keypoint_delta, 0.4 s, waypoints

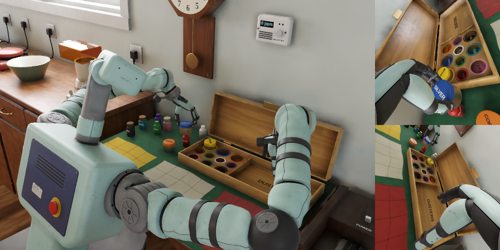R 232 530 827, 0 100 0, -5 0 100, 81, tips 13 -10 103, 18 89 104, 3 90 105. L -3 613 1239, 0 100 0, -99 0 17, 40, tips 13 -12 104, 18 -64 105, 4 -65 105. Base. Camera 733, 0 45 89, 100 0 0

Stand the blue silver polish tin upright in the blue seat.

R500500500 L635512443515500499487500504t501483497i499511498m500507499 B500500500
